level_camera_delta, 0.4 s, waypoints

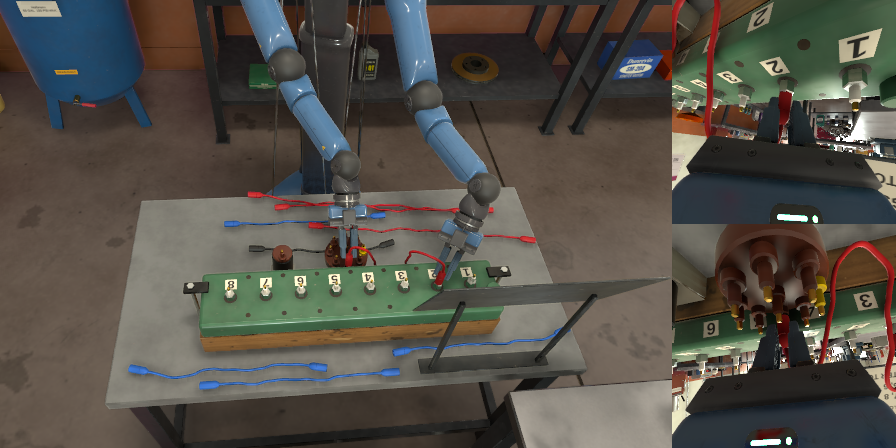R 86 1087 747, 7 71 -70, 100 -1 9, 17. L 314 1049 671, -34 74 -57, 87 2 -50, 18. Base. Camera 2038, 4 79 61, 100 -5 0

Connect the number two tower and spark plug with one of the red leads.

R497523500506500502483 L501524500505500500482 B500500500
